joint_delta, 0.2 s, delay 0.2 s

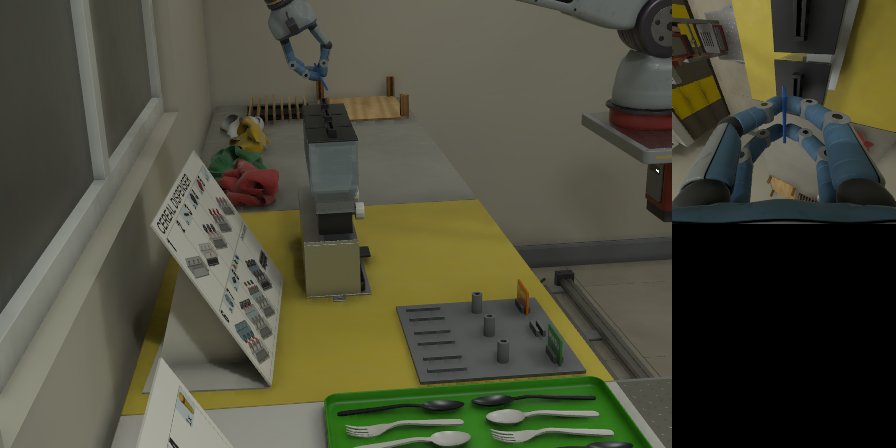R joints 0 67 24 -9 113 -3, 899 -30 373, -41 -15 -90, 91 0 -42, 0, tips 19 -6 146, 18 8 146, -18 7 146, -18 -7 146. Torso joints 517. Base. Camera 976 1718 649, -5 -94 -33, -100 7 -4

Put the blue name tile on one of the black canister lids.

R502522484495498498501t500521487i500469480m500470479r500531480 B500500500
